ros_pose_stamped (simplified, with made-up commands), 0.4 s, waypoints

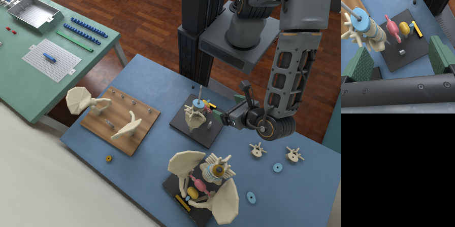R 200 -362 293, -73 21 -65, 28 96 -1, 92. Base. Camera 248 -677 868, -31 27 -91, 77 63 -7
pose: {position: {x: 0.1998, y: -0.3623, z: 0.2928}, orientation: {x: -0.130, y: -0.899, z: -0.054, w: 0.416}}
gripper: {position: 0.0923}
base: {forward: 0.0000, left: 0.0000, turn_left: 0.000}

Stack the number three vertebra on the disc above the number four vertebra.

pose: {position: {x: 0.2645, y: -0.3219, z: 0.2470}, orientation: {x: -0.363, y: -0.864, z: -0.188, w: 0.295}}
base: {forward: 0.0001, left: 0.0000, turn_left: 0.000}
